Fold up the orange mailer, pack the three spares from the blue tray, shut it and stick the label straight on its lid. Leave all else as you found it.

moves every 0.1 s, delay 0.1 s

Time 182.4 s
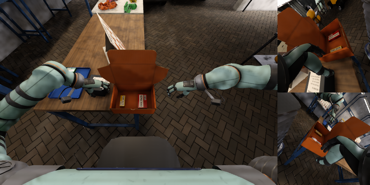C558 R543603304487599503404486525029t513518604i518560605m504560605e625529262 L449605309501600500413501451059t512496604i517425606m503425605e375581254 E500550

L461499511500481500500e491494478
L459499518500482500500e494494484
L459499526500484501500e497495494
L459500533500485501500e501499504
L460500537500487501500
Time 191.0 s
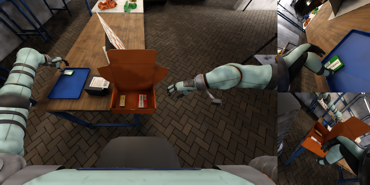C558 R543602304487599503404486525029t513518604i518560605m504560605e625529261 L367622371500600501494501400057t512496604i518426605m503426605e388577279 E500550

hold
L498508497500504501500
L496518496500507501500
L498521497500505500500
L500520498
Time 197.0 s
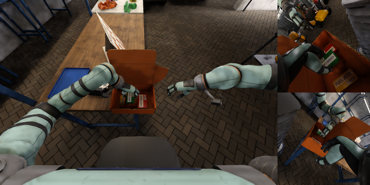C558 R543602304487599503404486525029t513518604i518560605m504560605e624529262 L488621311500600500400500501040t512487605i517435605m503434605e405597278 E500550

R461510512500487500500 L500522499t500489498i500507499m500504499
R452513516500485500500 L499512500t500496500i500502500m500501500
R453512515500485500500 L498501499t501497500
R470507508501490501500 L498488499t501491499i500505499m500502500
R490501502501497501500 L500473499t501485498i500509499m500505500
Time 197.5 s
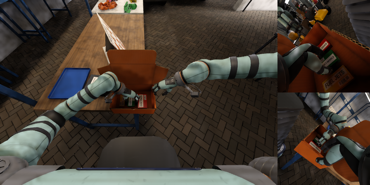C558 R525608311487599500401487504029t513518604i518560605m504560605e612535283 L488631311501600500400501501042t512488605i518434606m503433605e406603273 E500550

L501460498t501483497i500510498m500505499
L499454498500500500500
L491456499500500499500m501505499e490477513
L480463500500500497500e483482503
L466479500499500495500e474492486
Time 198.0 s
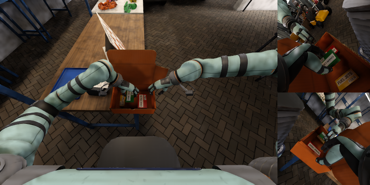C558 R522609311486599500401486501029t513518604i518560605m504560605e610536285 L487614311500600501400500501040t512487605i518435605m503434605e402592281 E500550

L456495500499500493500
L454503500500500493500
R499498498 L459504500500500494500
L472503500500500496500
L485502500
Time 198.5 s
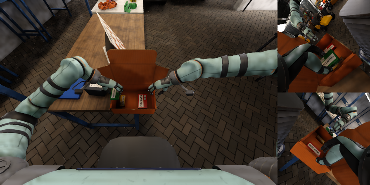C558 R522609311486599500401486501029t513518604i518560605m504560605e610536285 L466608311512599501401512501040t512487605i518435605m504434605e387590267 E500550

L494500500
hold
R500499499
hold
L504498499
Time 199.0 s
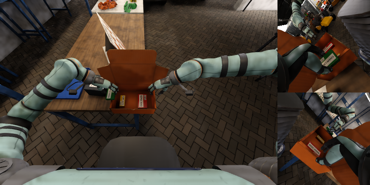C558 R522609311486599500401486501029t513518604i518560605m504560605e610536285 L462608312514599500401514501040t512487605i518435605m504434605e385590264 E500550

L522497499500500503500
L541496498500500506500e526501532
L551494498500500508500e534500539
L550497498500500507500
L538513498500500505500
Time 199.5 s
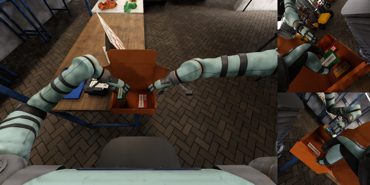C558 R522609311486599500401486501029t513518604i518560605m504560605e610536285 L479607311504600500400504501040t512487605i518435605m504434605e394590276 E500550

L524530498501500503500
L511541498501500501500
L502545498e510528480
L499538499t502485498m499506499e508524481
L500526499t502488498i499507499m500504499
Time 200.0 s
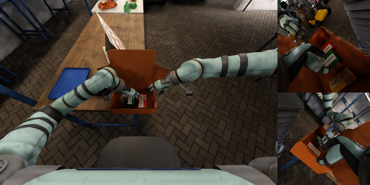C558 R522609311486599500401486501029t513518604i518560605m504560605e610536285 L488627311500600500400500501040t512487605i518435605m504434605e405599277 E500550

L500513499t500496500i500502500m500501500
Lt499500500i500499500m501499500
Lt499501500i500499500m500498500
Lt500501500i500498500m500497500
L500502499t500502500i500498500m500497500
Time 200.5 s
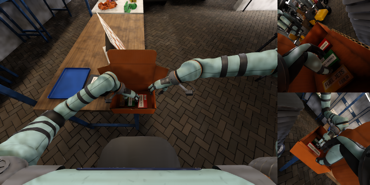C558 R522609311486599500401486501029t513518604i518560605m504560605e610536285 L488631312501600501400501501043t513489605i518433605m504433605e406603273 E500550

Lt500505500i500494500m500493501
Lt500506500m500491501
Lt500504500m500490501
Lm500490500
L500499499m500492500
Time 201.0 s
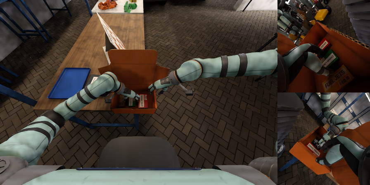C558 R522609311486599500401486501029t513518604i518560605m504560605e610536285 L488631311501600501400501501054t513494605i518427605m503428605e406603273 E500550

L500486499m500494500
L500469499t500498500i500503500m500501500
L500458499t500492500i500509500m500511500
L498454498t500489500i500512500m500512500e496476519
L489458499499500499500t500490500i500507500m500512500
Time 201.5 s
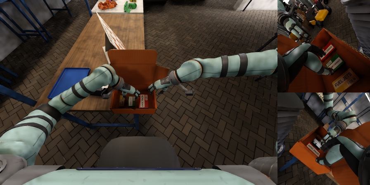C558 R522609311486599500401486501029t513518604i518560605m504560605e610536285 L488618311500600501400500501048t513491605i518433605m503428605e404596278 E500550

L479466500499500497500t500497500i500505500m500505500
L466482500500500495500t500497500m500505500
L456497500500500493500t500499500m500501500
L455503500500500493500t500494498i500504499m500503499e473506466
L460504500499500494500t500499500i500501500m500501500
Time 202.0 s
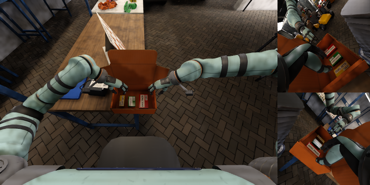C558 R522609311486599500401486501029t513518604i518560605m504560605e610536285 L472607312509600501400509501032t513483605i518440605m503437605e392589274 E500550

L473503500t500495499i500503500m500502500
L486502500500500499500t500501500i500499500
L495500500i500499500
Lm500501500
L500499499500500500500
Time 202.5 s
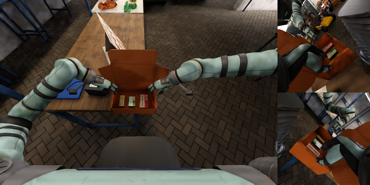C558 R522609311486599500401486501029t513518604i518560605m504560605e610536285 L462608312514599500401514500028t513481604i518441605m504440605e385590264 E500550

hold
R500501499 L500502499
R502513500 L502514500
R503526501 L504526500
R502530501 L504529500
R500527500 L501527500
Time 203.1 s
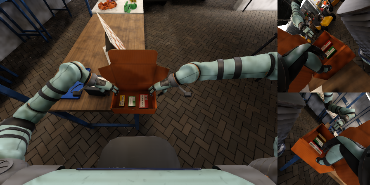C558 R523615312486599500401486501029t513518604i518560605m504560605e610540286 L463615312514599500401514501029t513482604i518441605m504440605e387594263 E500550

R500525499 L500525499e509516491
R500523498 L500523498e510516492
R500514498 L500514498
L500504499
hold
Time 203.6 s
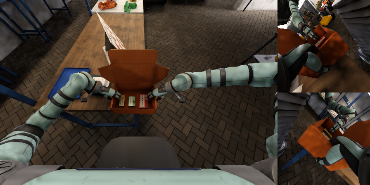C558 R523628312486599500401486501029t513518604i518560605m504560605e608549288 L463628312514599500401514501029t513482604i518441605m504440605e391601258 E500550

Rt500502500i500499500m500498500 Lt500498500i500502500m500503500
R500499499t500504500i500497500m500496500 Lt500496500i500504500m500505500
Rm500496500 Li500504500m500505500
Rt500504500i500497500m500496500 Lt500497500i500504500m500505500
Ri500497500m500496500 Lt500497500i500504500m500505500
